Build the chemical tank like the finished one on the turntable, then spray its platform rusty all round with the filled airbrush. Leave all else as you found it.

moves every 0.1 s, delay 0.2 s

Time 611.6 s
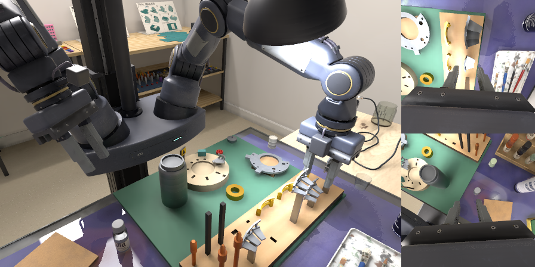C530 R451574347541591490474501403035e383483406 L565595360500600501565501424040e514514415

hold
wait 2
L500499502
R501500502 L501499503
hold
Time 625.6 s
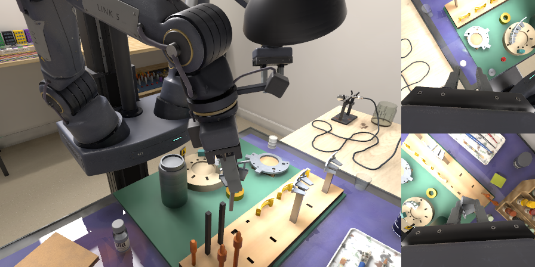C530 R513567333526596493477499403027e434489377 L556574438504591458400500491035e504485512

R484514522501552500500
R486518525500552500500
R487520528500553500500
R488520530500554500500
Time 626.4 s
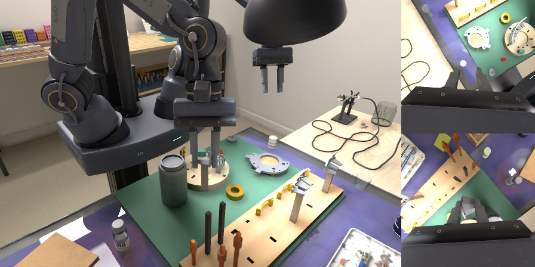C530 R502579354496596473401500513027e445485404 L556574438504591458400500491035e504485512

R500517543500553500500
R503517544500552500500
R505518545500551500500
R506518541500544500500e523518524
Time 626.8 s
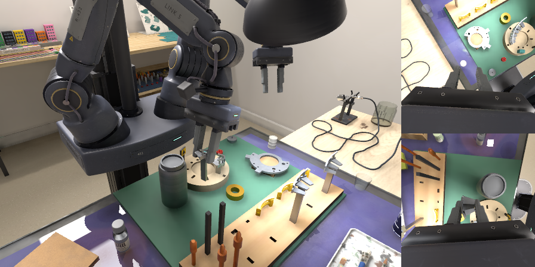C530 R502587371479596483436500577027e457490417 L556574438504591458400500491035e504485512

R503518528501530500500
R501517514502516500500
R499511504
R499506501
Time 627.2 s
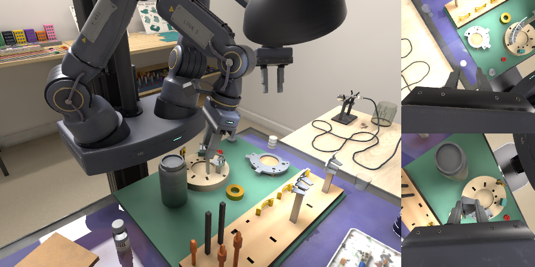C530 R504594383473596494476499597027e465496423 L556574438504591458400500491035e504485512

hold
R499501500
hold
hold
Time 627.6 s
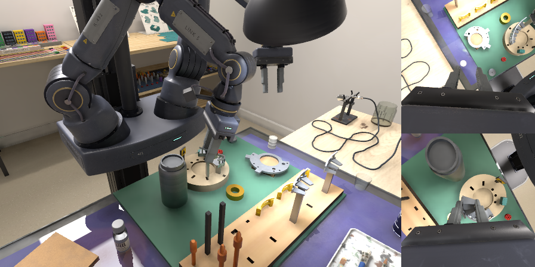C530 R504596384473596495477498597027e466497423 L556574438504591458400500491035e504485512

hold
R499500499500500501500
R498502499
R498503499
R498504500
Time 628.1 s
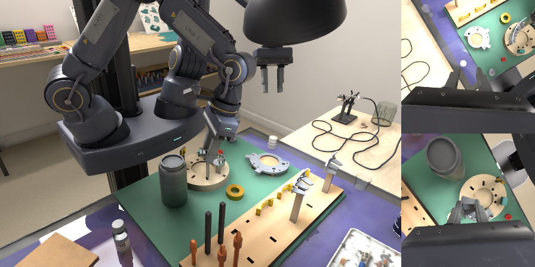C530 R505596383472596495477498597027e466497423 L556574438504591458400500491035e504485512

R499507500
R499510500
R499511500
R499510500
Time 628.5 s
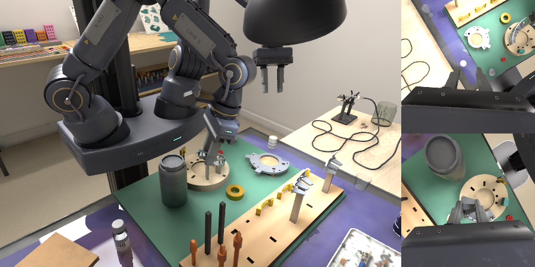C530 R504599383472596495477498597027e468498423 L556574438504591458400500491035e504485512

R499506500
hold
hold
R498501500499500500508
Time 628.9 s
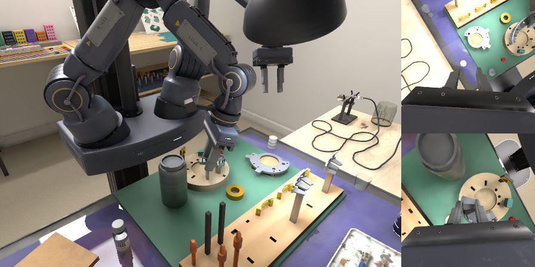C530 R504602383472596495477498597027e469500422 L556574438504591458400500491035e504485512

hold
hold
hold
hold
R499499500
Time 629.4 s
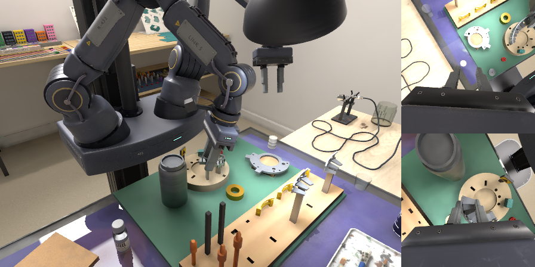C530 R504602383472596495477499597035e469500423 L556574438504591458400500491035e504485512

R499494500
R499487500
R499474499500499499500
R499459498499497499500
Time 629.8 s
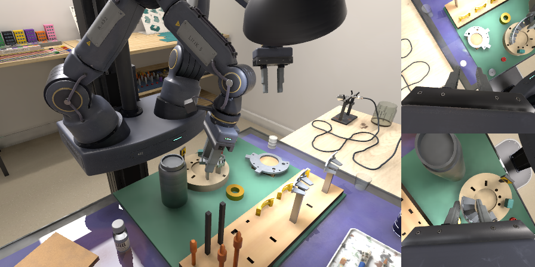C530 R504601383472596495477499597035e468499423 L556574438504591458400500491035e504485512

R498456491499487499491
R497469480500472498500
R496485470502459497500
R496495465503453496500
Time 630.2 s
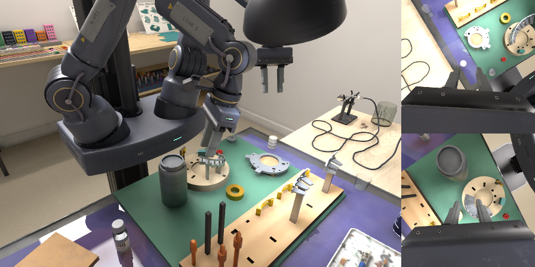C530 R504586381474596491466500594035e459492422 L556574438504590458400500491035e504485512

R497498465503451496500
R497498467503451497500
R496498467504450498500
R496498467504451499500
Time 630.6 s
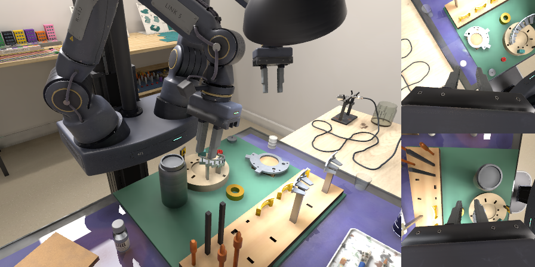C530 R503584367489598482415500553026e450487410 L556574438504591458400500491035e504485512

R496498467504450499500
R496498469504450500500
R495498469504451501500
R494498469504450502500
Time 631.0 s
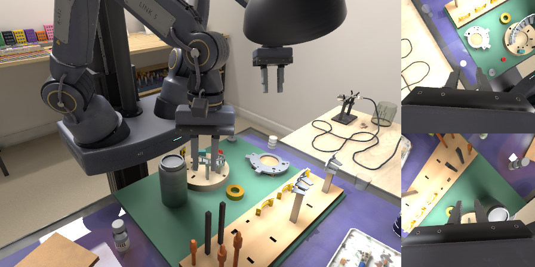C530 R502584354502599485401500487026e442486394 L556574438504591458400500491035e504485512

R494498469504450503500
R494498468503450503500
R494500469503451503500
R493501469502450504500
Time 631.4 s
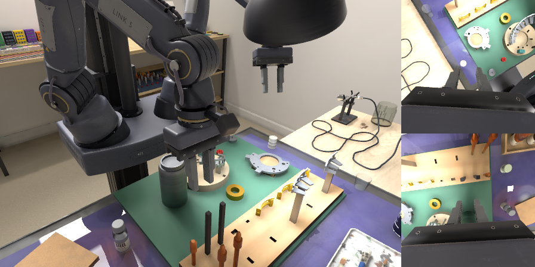C530 R501583341506600494433500426026e438489380 L556574438504590458400500491035e504485512

R493510470501452504500
R493524472500456504500
R495531479500467503500
R497528488499481502500
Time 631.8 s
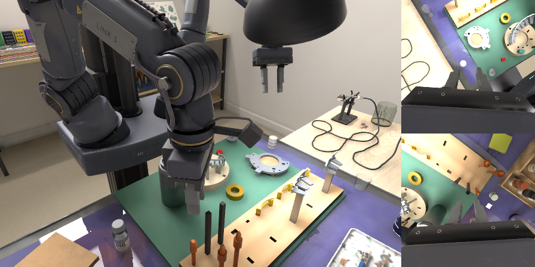C530 R498586328502600500494500400026e439497368 L556574438504591458400500491035e504485512

R499516497499493500500
R499507501
hold
hold
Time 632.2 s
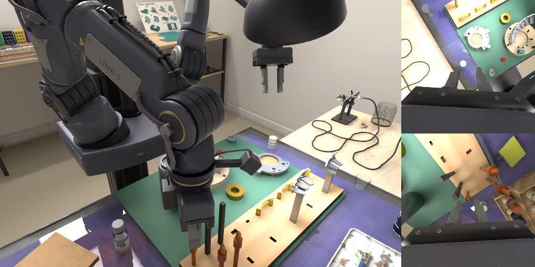C530 R497596324500600500519500402026e441501364 L556574438504591458400500491035e504485512

R499499500
R499503500
R499510500
R500517501
R500518501
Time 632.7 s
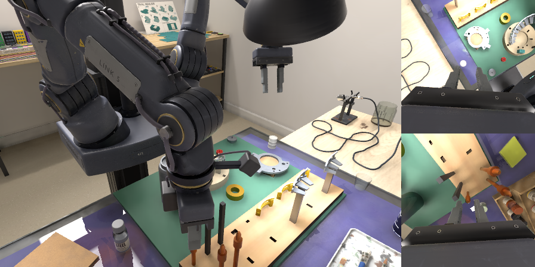C530 R497597324500600500518500402026e441501364 L556574438504591458400500491035e504485512

R499514501
hold
hold
hold
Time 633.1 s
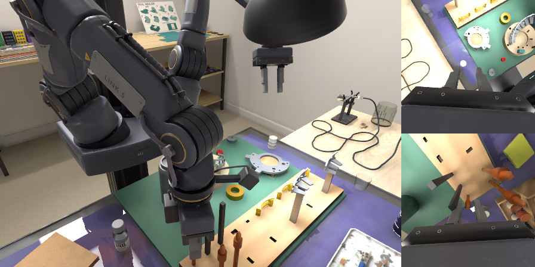C530 R497603324500600500518500402026e443503362 L556574438504591458400500491035e504485512

R500499500500500500485
hold
hold
hold
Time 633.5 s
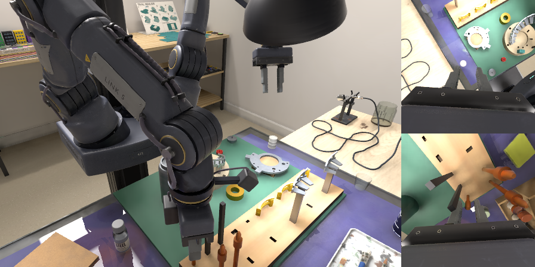C530 R498603324500600500518500402016e443503362 L556574438504591458400500491035e504485512

R499498501
R499494501
R499490501
R499488500
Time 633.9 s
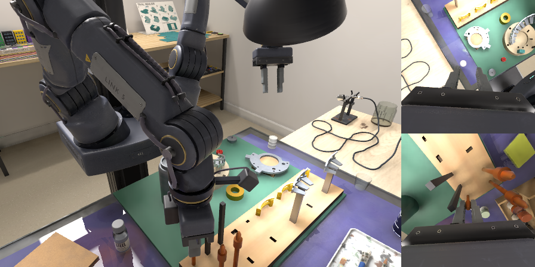C530 R498603324500600500518500402012e443503362 L556574438504591458400500491035e504485512

R499490500
hold
hold
hold
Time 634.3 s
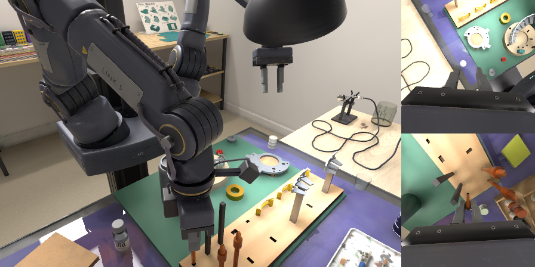C530 R498599324500600500518500402012e442502363 L556574438504591458400500491035e504485512

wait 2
R499491501
R499480502
R500464512
R500457525500498500500
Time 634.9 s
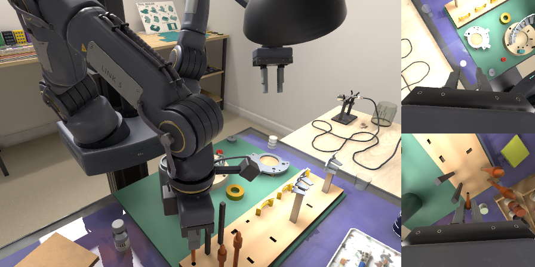C530 R497595324500600500518500402012e440500364 L556574438504591458400500491035e504485512

R500463544500496500500
R500475559500495500500
R500485566500495500500
R501486568500495500500
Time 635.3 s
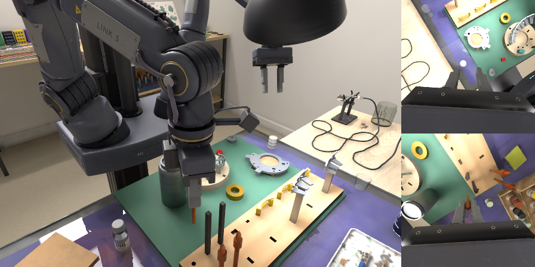C530 R498582340500600500523500403012e434491374 L556574438504591458400500491035e504485512

R500485569501495501500
R500485567501495501500e491487525
R500491569501495500500
R500501567500495500500
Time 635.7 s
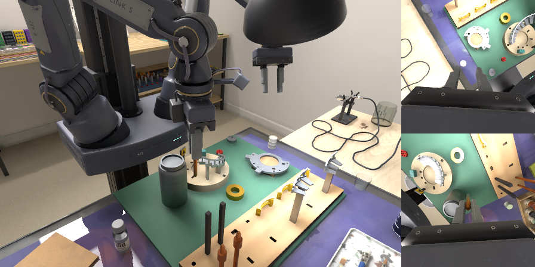C530 R498576367500600500529500404012e429485384 L556574438504591458400500491035e504485512

R500518562500495500500
R500533556501495500500
R500540548501496500500
R500539541500497500500
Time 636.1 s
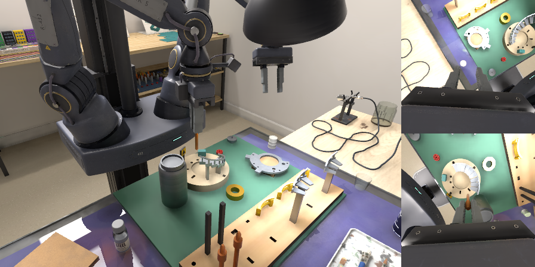C530 R498582392500600499536500407012e431483391 L556574438504591458400500491035e504485512

R500531526
R499524513500499499500
R499513502
R499506500
